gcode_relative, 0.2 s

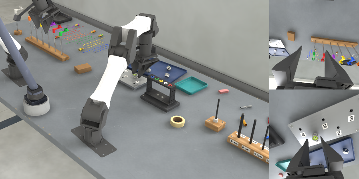R 462 -68 38, 2 1 -100, 9 100 1, 40. L 215 317 189, 32 -1 -95, 1 100 -1, 75. Camera -579 -1245 885, 57 65 -51, 76 -65 3

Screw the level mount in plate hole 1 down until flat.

T1 G91 G1 X0.1 Y2.7 Z1.9 A-0.3 B-1.6 C24.8 S39.9
